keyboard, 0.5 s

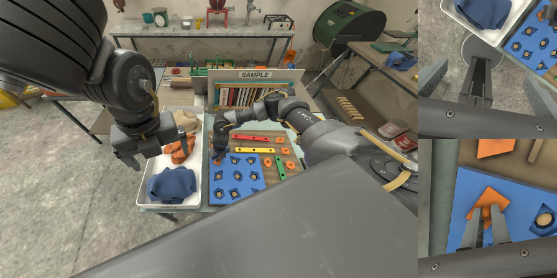R 55 732 384, 0 100 0, 88 0 47, 13. L -118 308 167, 0 100 0, 93 0 38, 110. Camera 789, 0 81 59, 100 0 0

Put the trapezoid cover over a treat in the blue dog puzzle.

R> f1 z15
